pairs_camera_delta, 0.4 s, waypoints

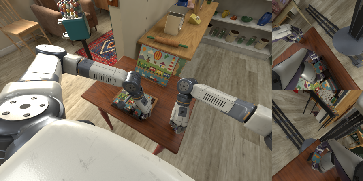R 217 179 597, 0 59 81, -21 79 -58, 35, tips 15 21 125, 24 71 126, 6 71 126, -10 40 66, -21 39 59. L 12 120 634, -26 44 86, -82 -57 4, 47, tips 15 -16 124, 24 -78 126, 7 -78 126, -10 -41 62, -22 -40 56. Camera 629, 0 -59 -81

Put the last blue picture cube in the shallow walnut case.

R: position x=+0 y=-5 z=-6 rotation rx=+0.1 ry=+0.0 rz=+0.0 grip=-16 thumb thumb_x=+1 thumb_y=+14 thumb_z=-4 index index_x=-1 index_y=-9 index_z=-3 middle middle_x=+0 middle_y=-7 middle_z=-3 ring ring_x=+0 ring_y=+0 ring_z=-3 little little_x=+0 little_y=+0 little_z=-2 | L: position x=-20 y=-13 z=+4 rotation rx=+1.8 ry=-2.3 rz=+1.6 grip=+1 thumb thumb_x=+0 thumb_y=+0 thumb_z=+0 index index_x=+0 index_y=+0 index_z=+0 middle middle_x=+0 middle_y=+0 middle_z=+0 ring ring_x=+0 ring_y=+0 ring_z=+3 little little_x=+1 little_y=+0 little_z=+3
